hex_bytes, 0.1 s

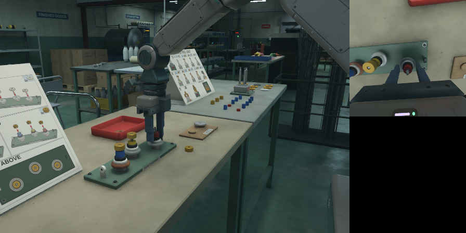R -56 271 759, 0 100 -1, 47 1 88, 44. Base. Camera 326, 0 27 96, 100 0 0

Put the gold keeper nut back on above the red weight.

8017FE7398008008009AA800800800
